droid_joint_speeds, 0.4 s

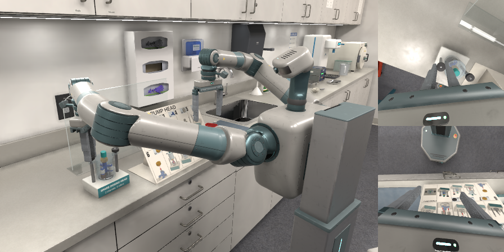R joints 116 6 -79 101 -62 98 -81, 435 79 235, 0 0 -100, 0 100 0, 128. L joints -26 112 32 90 110 -93 -127, 513 600 156, 0 -1 -100, 67 -74 1, 27. Torso joints 637. Base. Camera -454 902 615, 73 -59 -34, -63 -78 0

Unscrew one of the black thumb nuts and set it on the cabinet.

[0.00, 0.00, 0.00, 0.00, 0.00, 0.00, 0.00, 0.00, 0.09, 0.05, -0.15, 0.01, 0.05, 0.08, 2.07, 0.84, 0.001, 0.000, 0.000, 0.000]
